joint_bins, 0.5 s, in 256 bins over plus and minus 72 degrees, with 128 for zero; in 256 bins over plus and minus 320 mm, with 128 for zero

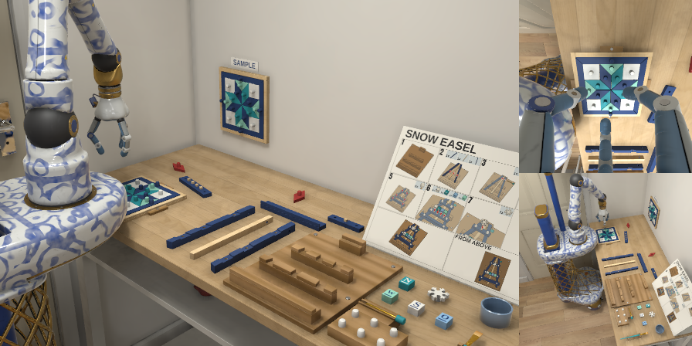R joints -36 7 -4 136 1 36 62, 315 163 149, 0 0 -100, 86 -50 0, 59, tips 0 -38 146, 32 19 146, -33 19 146. Torso joints 549. Base. Camera -521 -1190 696, 67 64 -37, 69 -72 0

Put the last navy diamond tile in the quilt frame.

128 127 128 128 128 129 128 107 128 128 128 128 128 128 128 128 128 128 128 128 128
